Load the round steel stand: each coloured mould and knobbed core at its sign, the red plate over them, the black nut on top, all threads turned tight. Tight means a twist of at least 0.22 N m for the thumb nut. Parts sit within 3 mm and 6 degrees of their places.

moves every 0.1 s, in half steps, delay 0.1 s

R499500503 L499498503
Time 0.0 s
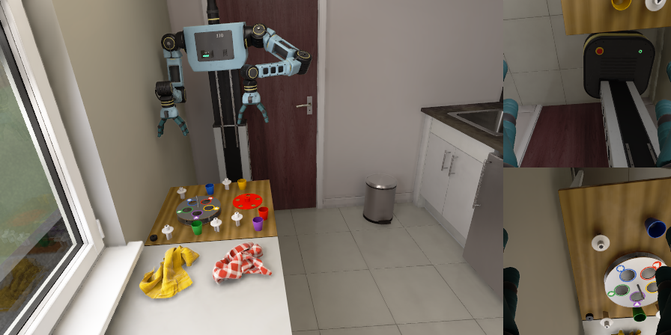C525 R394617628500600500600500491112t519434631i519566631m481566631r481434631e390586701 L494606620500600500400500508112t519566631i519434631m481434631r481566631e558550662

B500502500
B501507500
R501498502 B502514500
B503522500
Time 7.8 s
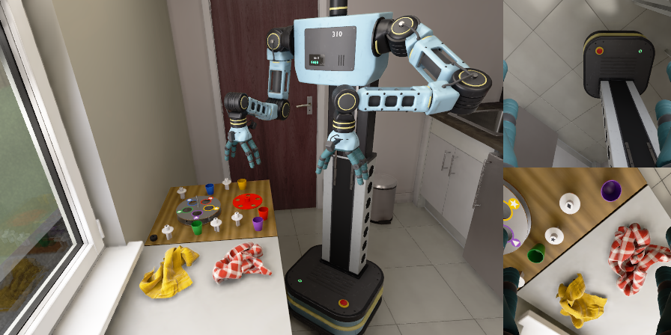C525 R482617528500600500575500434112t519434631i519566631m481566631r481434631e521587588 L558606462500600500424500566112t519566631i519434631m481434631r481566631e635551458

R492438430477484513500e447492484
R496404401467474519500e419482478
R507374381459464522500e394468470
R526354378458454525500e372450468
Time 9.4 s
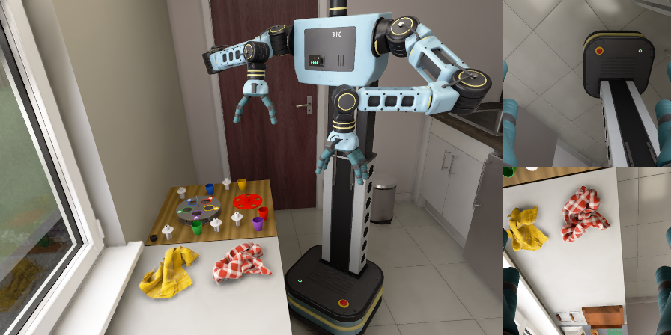C525 R497577524493599489598505478112t519434631i519566631m481566631r481434631e460528596 L558606462500600500424500566112t519566631i519434631m481434631r481566631e635551458

R502498561518522486500e499458537
R504498537512514491500e500476522
hold
hold
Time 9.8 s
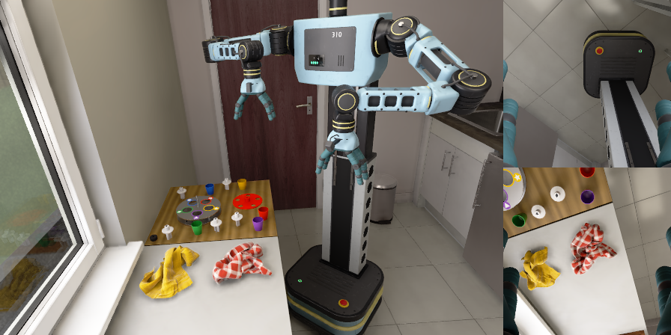C525 R497577534499600499594500467112t519434631i519566631m481566631r481434631e460523602 L558606462500600500424500566112t519566631i519434631m481434631r481566631e635551458

hold
hold
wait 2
R501500504
hold
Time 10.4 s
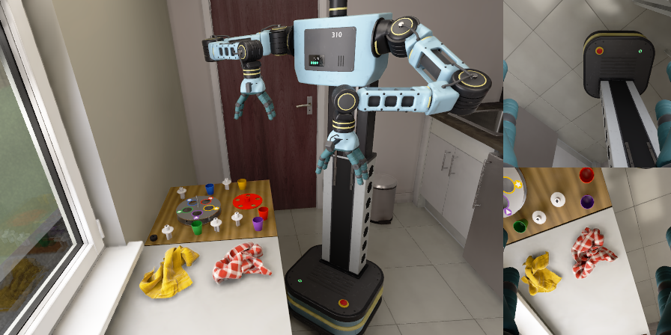C525 R497577535500600500594500466112t519434631i519566631m481566631r481434631e460523602 L558606462500600500424500566112t519566631i519434631m481434631r481566631e635551458

R503498503
R503498503
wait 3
R501502502 L503502501
R501510502e500510500 L503508501e498510501
R501518502e500520500 L501518502e498518501
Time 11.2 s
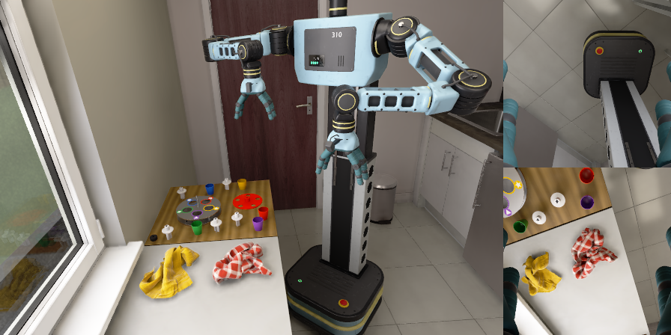C525 R497577535500600500594500466112t519434631i519566631m481566631r481434631e460523602 L558607462500600500424500566112t519566631i519434631m481434631r481566631e635552458

R501528502e500530500 L501528502e498530501
R503536501e499538498 L501536502e497538499
R503544501e499546498 L501544502e497548499
R503552501e499554498 L503552501e498554501
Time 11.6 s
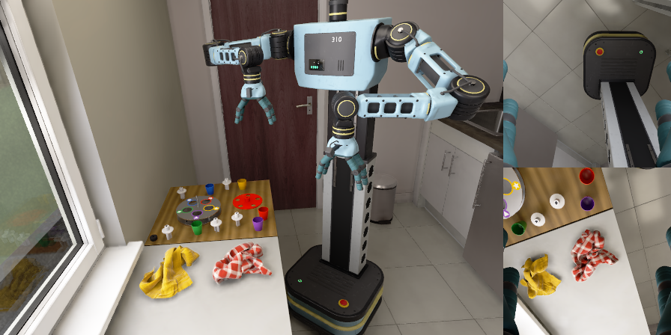C525 R497583535500600500594500466112t519434631i519566631m481566631r481434631e460529602 L558612462500600500424500566112t519566631i519434631m481434631r481566631e634557458

R501560502e500558500 L503560501e498556501
R501566504e500560500 L503566501e499558503
R501562504e500556500 L501562502e498556501
R503556503e500554500 L501556502e498554501
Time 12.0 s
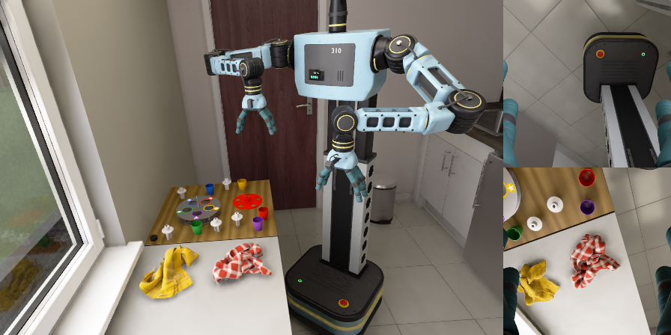C525 R497593535500600500594500466112t519434631i519566631m481566631r481434631e460539602 L558623462500600500424500565112t519566631i519434631m481434631r481566631e635567458

R503552501e499552498 L501552502e498552501
R503548501e499550498 L501548502e498550501
R501548502e499548498 L501546502e497548499
R501546502e499550498 L503546501e499550498
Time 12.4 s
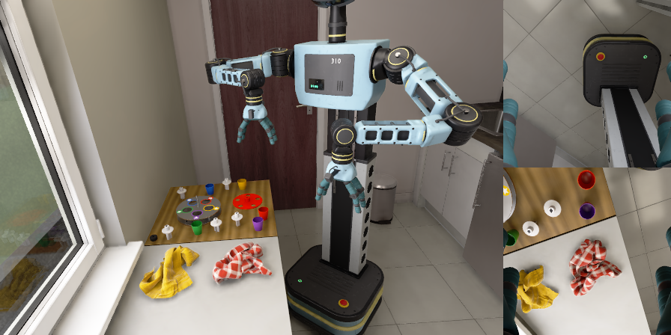C525 R497602535500600500594500466112t519434631i519566631m481566631r481434631e460547602 L558632462500600500424500565112t519566631i519434631m481434631r481566631e634575458

R501550502e499554498 L503550501e499554498
R501554502e499558498 L503554501e500558500
R503556501e499558498 L501556502e498558501
R503554501e499556498 L501554502e498556501
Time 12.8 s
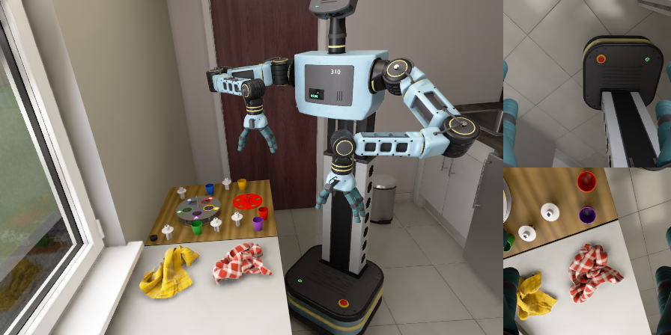C525 R497611535500600500594500466112t519434631i519566631m481566631r481434631e460556602 L558640462500600500424500566112t519566631i519434631m481434631r481566631e635584458

R503552501e499554498 L501552502e498554501
R501550502e500552500 L501550502e497552499
R501554502e500554500 L501554502e498554501
R501550502e500550500 L503550501e499552498
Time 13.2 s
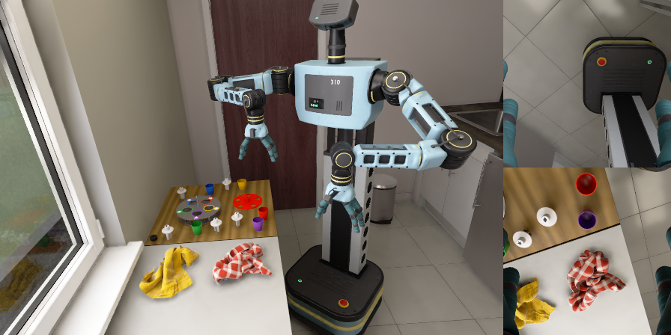C525 R497620535500600500594500466112t519434631i519566631m481566631r481434631e460565602 L558649462500600500424500566112t519566631i519434631m481434631r481566631e634593458

R501552502e499554498 L503552501e500554500
R501554502e499554498 L503554501e498554501
R503552501e499552498 L501550502e498552501
R503548501e499550498 L500548500e497550499
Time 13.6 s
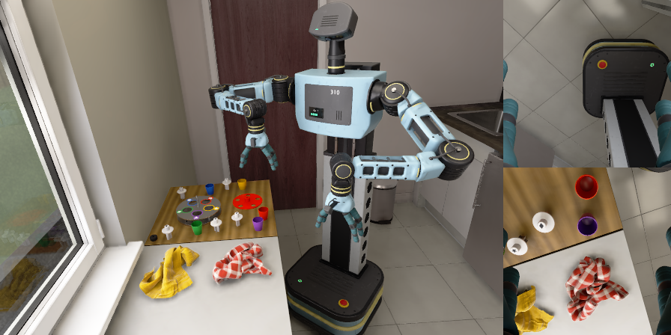C525 R497629535500600500594500466112t519434631i519566631m481566631r481434631e460574602 L558658462500600500424500566112t519566631i519434631m481434631r481566631e635602458

R503550501e499552498 L500550500e497552499
R501552502e500554500 L501552502e498554501
R501552502e500552500 L501550502e498552501
R501548502e500550500 L501548502e500550500
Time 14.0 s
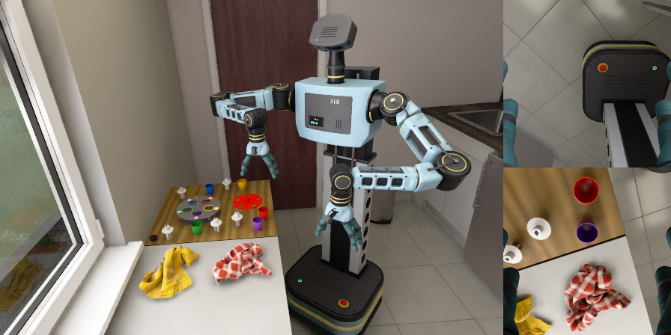C525 R497637535500600500594500466112t519434631i519566631m481566631r481434631e460583602 L558667462500600500424500565112t519566631i519434631m481434631r481566631e634611458

R501548502e499550498 L503548501e499550498
R501550502e499552498 L503552501e499554498
R501556502e499556498 L503556501e500558500
R503558501e499558498 L501558502e498558501
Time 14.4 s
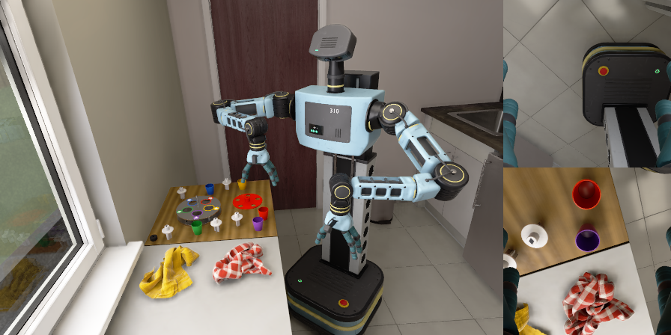C525 R497646535500600500594500466112t519434631i519566631m481566631r481434631e460591602 L558676462500600500424500566112t519566631i519434631m481434631r481566631e635620458

R503554501e499556498 L501554502e498556501
R503554501e499554498 L501552502e498554501
R501550502e500552500 L501550502e498552501
R501548502e500550500 L500548500e498550501
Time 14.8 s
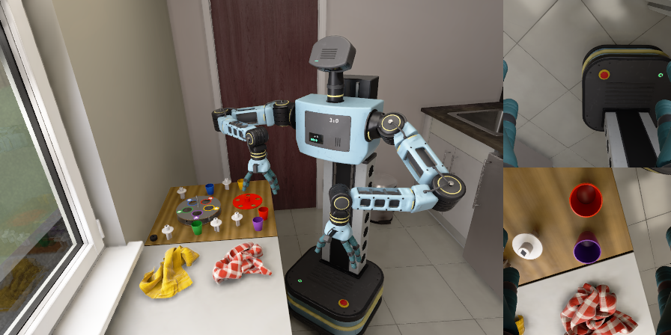C525 R497655535500600500594500466112t519434631i519566631m481566631r481434631e460600602 L558685462500600500424500566112t519566631i519434631m481434631r481566631e635629458

R501544502e500548500 L500544500e499548498
R501536502e499546498 L503536501e499548496
R501526502e499536498 L503526501e499536498
R501516502 L503516501e499522498
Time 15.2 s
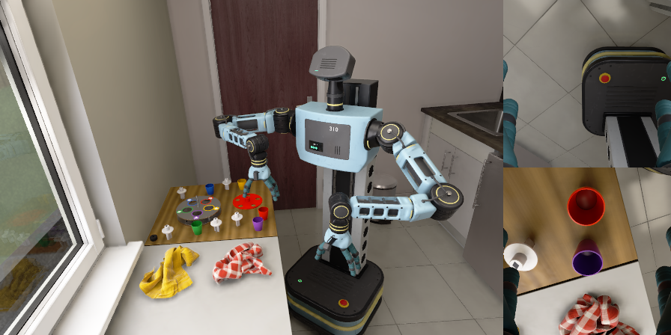C525 R497661535500600500594500466112t519434631i519566631m481566631r481434631e460606602 L558691462500600500424500566112t519566631i519434631m481434631r481566631e634635458

L501508502
hold
hold
hold
R502514499t500509500i500491500m500491500r500509500
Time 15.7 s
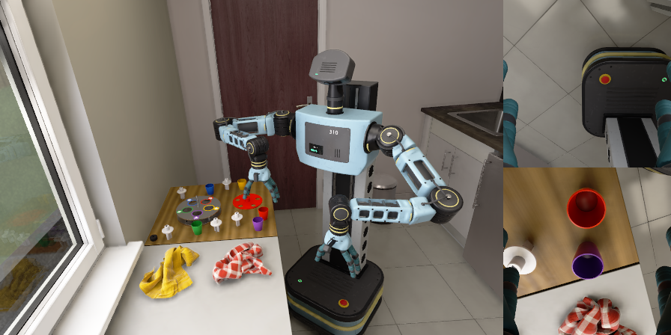C525 R497663535500600500594500466112t519434631i519566631m481566631r481434631e460609602 L558692462500600500424500566112t519566631i519434631m481434631r481566631e634637458

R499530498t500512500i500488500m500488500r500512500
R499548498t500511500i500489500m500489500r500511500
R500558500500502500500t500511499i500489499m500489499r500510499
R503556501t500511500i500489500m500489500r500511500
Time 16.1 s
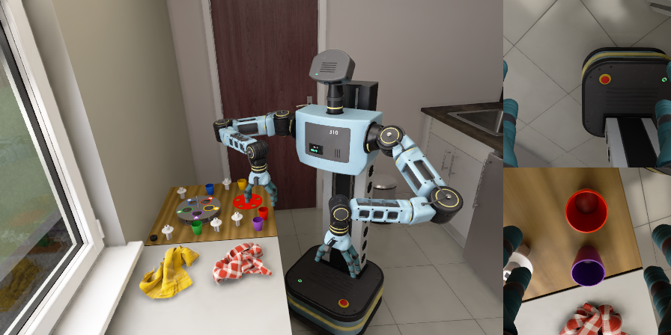C525 R497669534500600500594500466089t519448631i519553631m481553631r481447631e461612602 L558692462500600500424500566112t519566631i519434631m481434631r481566631e634637458

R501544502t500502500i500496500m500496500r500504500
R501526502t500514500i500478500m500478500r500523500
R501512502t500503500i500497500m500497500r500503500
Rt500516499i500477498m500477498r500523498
